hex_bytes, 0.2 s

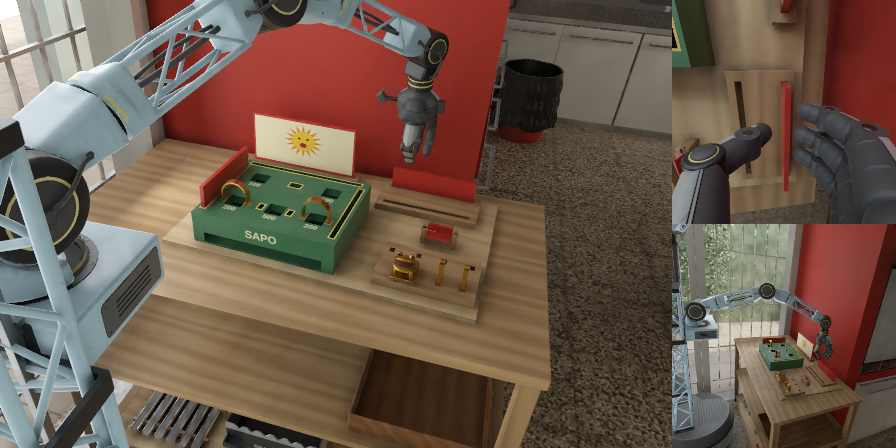R 225 627 1283, 4 99 10, 37 -11 92, 27, tips 0 -27 176, 30 24 178, 0 24 178, -30 24 178. Camera 777, 2 56 83, 100 -4 0

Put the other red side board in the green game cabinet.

7288678AA7FB80879DD22800800800800800800800800800800800800
